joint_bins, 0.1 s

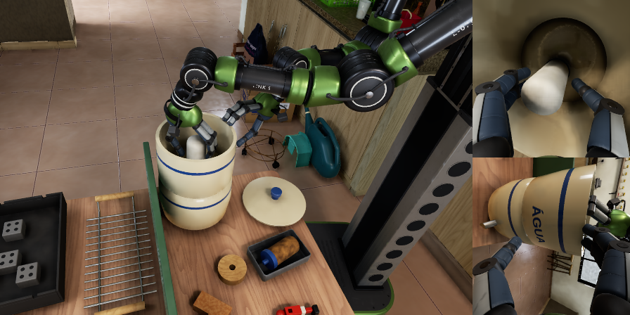R joints -29 -1 97 2 -73 -6, 547 58 246, 73 51 -45, 37 26 89, 95, tips 0 -57 146, 12 55 146, -12 55 146. L joints -8 33 59 4 -68 169, 656 134 231, -26 9 -96, 91 -30 -28, 64, tips 0 41 146, 12 -40 147, -12 -40 147. Torso joints 845. Base. Camera 640 787 806, -11 -74 -67, -99 5 10

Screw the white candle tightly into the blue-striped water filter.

128 128 128 128 128 128 162 128 128 128 128 129 129 128 128 128 128 128 129 129 128 126 110 128 122 128 128 135 128 128 135 128 128 128 128 128
